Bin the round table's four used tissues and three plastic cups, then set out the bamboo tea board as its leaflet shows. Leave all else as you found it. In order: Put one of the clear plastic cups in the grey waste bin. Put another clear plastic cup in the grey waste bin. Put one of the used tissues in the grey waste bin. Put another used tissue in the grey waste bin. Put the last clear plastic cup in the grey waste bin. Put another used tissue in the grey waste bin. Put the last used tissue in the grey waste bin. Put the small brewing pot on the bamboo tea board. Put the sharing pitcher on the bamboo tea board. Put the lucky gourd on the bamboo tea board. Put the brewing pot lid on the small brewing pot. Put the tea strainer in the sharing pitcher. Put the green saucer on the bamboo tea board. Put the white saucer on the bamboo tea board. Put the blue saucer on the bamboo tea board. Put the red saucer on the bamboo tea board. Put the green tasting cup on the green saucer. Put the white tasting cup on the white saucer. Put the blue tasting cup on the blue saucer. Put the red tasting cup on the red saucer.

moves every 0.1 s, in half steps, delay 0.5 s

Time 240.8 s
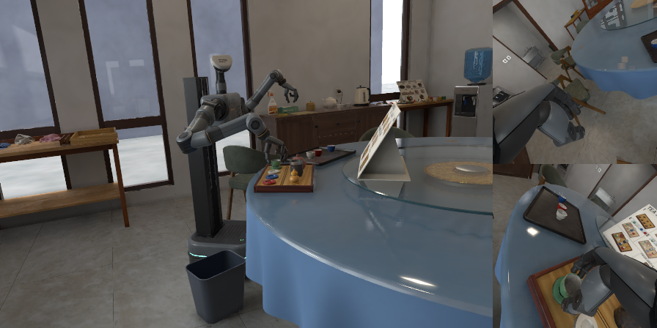C513 R527593675500600500595500531051t517513624i527580625m506580625r487541563e420566683 L578539906500600500402500517022t517472623i525434625m506434624r487460567e492553918

R559476568499510506500
R571486585501512503500
R580496595503516497500
R584506600505518494500e589520498
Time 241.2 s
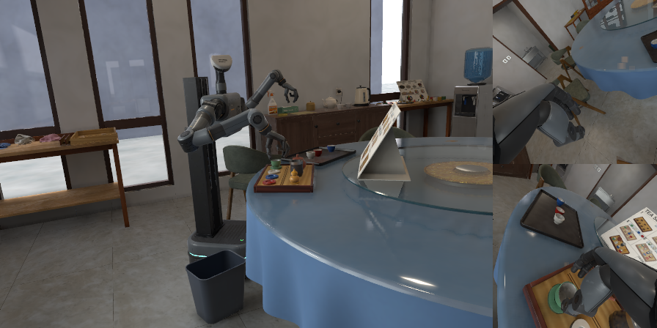C513 R530587678499600500595501530055t516511624i527582625m506582625r487540566e423564681 L578538906500600500402500517022t517472623i525434625m506434624r487460567e492553918

R586512601506520492500e598536511
R584514600505522494500e602540522
R581516598502522495500e606538533
R571518589497522497500
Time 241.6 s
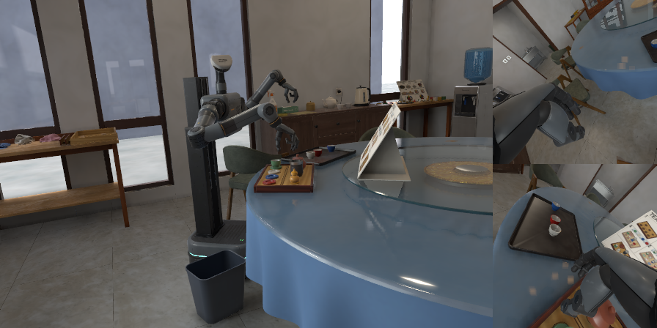C513 R547583697496600501598504521057t516510624i527583625m506583625r487540566e440559674 L578539907500600500401500517022t517472623i525434625m506434624r487460567e492553918

R562520581494520499500
R552522565496514500500
R543522550498510499500
R534520537
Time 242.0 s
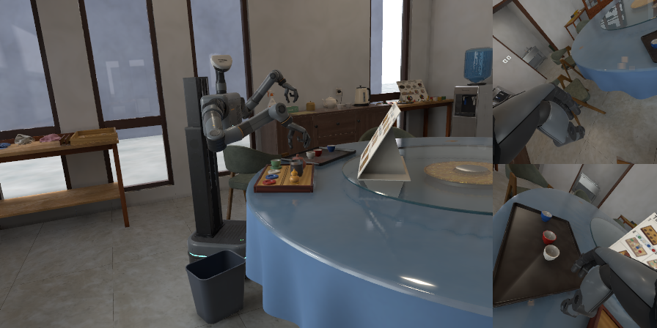C513 R565586718500600504600500506057t516510624i527583625m506583625r487540566e463566678 L579538906500600500401500517022t517472623i525434625m506434624r487460567e492552918

R524516524
R512510512
hold
R500500500500500500500
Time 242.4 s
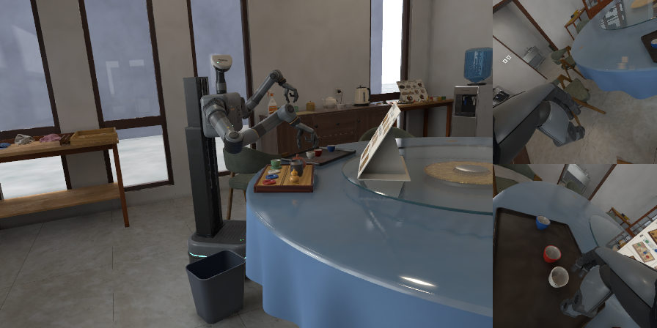C513 R577590732500600500600500494057t517510624i527583625m506583625r487540566e480571687 L579539907500600500401500517022t517472623i525434625m506434624r487460567e492552918

hold
R500502500
R500516500
R500530500
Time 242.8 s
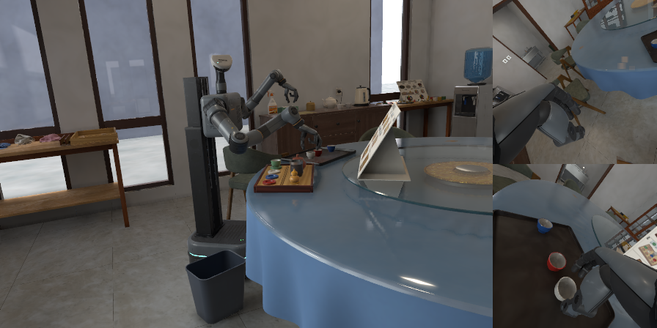C513 R580592736500600500600500493057t517510624i527583625m506583625r487540566e483572689 L578539906500600500402500517022t517472623i525434625m506434624r487460567e492552918

R500532500
R499524497t500504500i500498500m500497500
R498512499t500506500i500495500m500494500
R500504500
Rt500504500i500495500m500494500
Rt500504500i500495500m500494500
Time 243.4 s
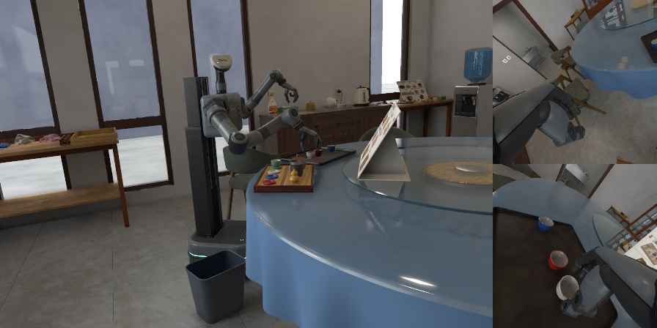C513 R580597736500600500600500493057t517510624i527583625m506583625r487540566e482573690 L578539907500600500402500517022t517472623i525434625m506434624r487460567e492552918

Ri499495500m500494500
Rt500499500i499494500m500499500
Rt500501500i500499500m500498499
Rt501506499i500498499m500496498
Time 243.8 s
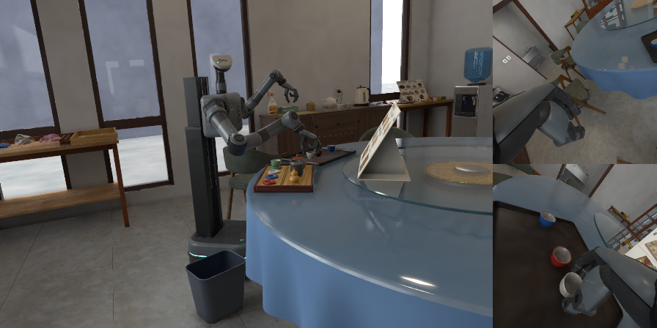C513 R580599736500600500600500493047t517515624i526579625m506578625r487540566e481574690 L578539907500600500402500517022t517472623i525434625m506434624r487460567e492552918

Rt501512498i500497499m500495498r500500497
R500496500t501514498i500495499m500494498
R499476497r500500497
R494456493500502500500i500494499m500493498r500500497
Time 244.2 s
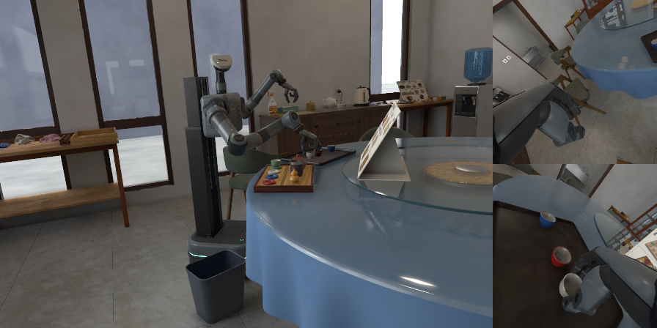C513 R580599736500600500600500493043t516515624i526574625m506574625r487540566e481574690 L578539907500600500402500517022t517472623i525434625m506434624r487460567e492552918

R483444479500506500500r500500497
R470442460500512500500r500500497
R454442437500518500500
R439448417500522500500r500501497
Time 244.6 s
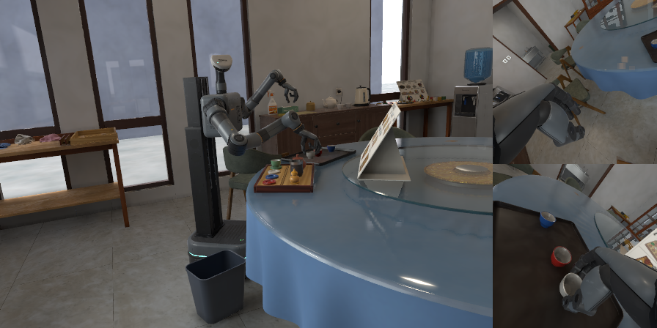C513 R580598736500600500600500493040t517517623i526574625m506573624r487540564e482573690 L578539907500600500402500517022t517472623i525434625m506434624r487460567e492552918

R429462400500524500500e422478458
R427476390499524502500e409474459
R425490385499522502500r500501499e398480469
R426500383499520502500
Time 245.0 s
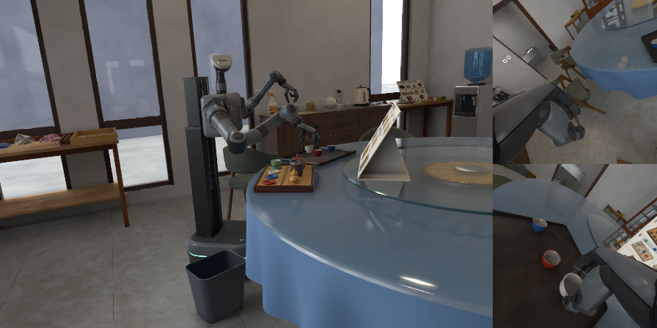C513 R576586729500600500599500487040t517517623i526574624m506573624r487540560e478570685 L579539907500600500401500517022t517472623i525434625m506434624r487460567e492552918

R426504383499516502500
R426502381499514502500
R428498386500510500500
R429494391500508500500
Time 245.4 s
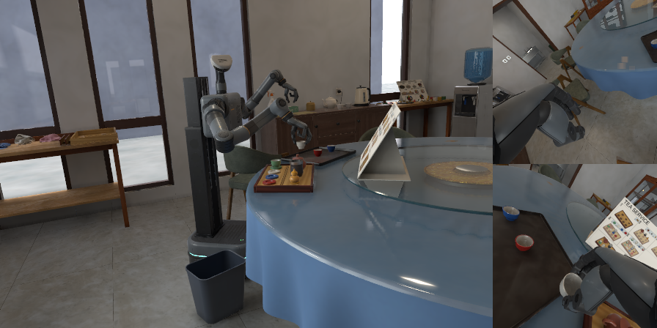C513 R560579707501600500595500469040t517517623i526574624m506573624r487541558e457565677 L578539906500600500402500517022t517472623i525434625m506434624r487460567e492553918

R433500406
R440510420
R450522436
R457528450
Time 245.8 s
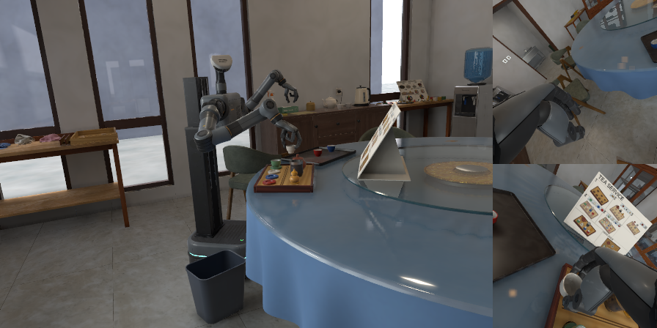C513 R544579681500600501591500459040t517517623i526574624m506573624r487542557e435564677 L578538906500600500402500517022t517472623i525434625m506434624r487460567e492553918

R467526465
R478522477
R490512489
R497504497499502502500
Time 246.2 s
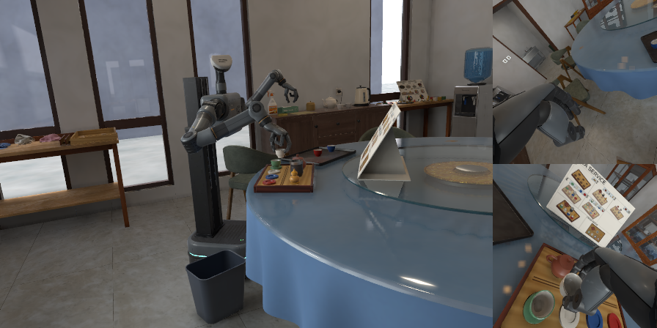C513 R530580662501600501590500456040t517517623i526574624m506573624r487542557e423566683 L578538906500600500402500517022t517472623i525434625m506434624r487460567e492553918

R500500500
hold
R499502502
R499514502
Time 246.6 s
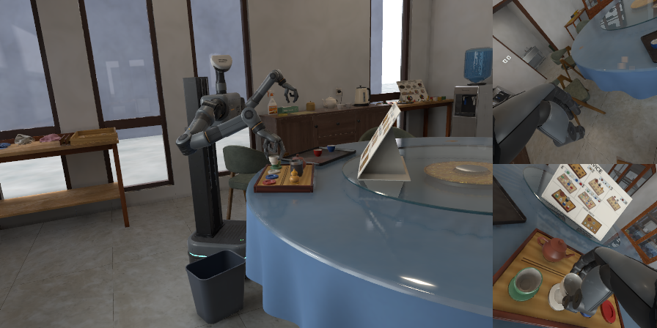C513 R523586655501600501590500456040t517517623i526574624m506573624r487542557e419568686 L578538906500600500402500517022t517472623i525434625m506434624r487460567e492553918

R500526500
R498528499
R497526501
R499520502
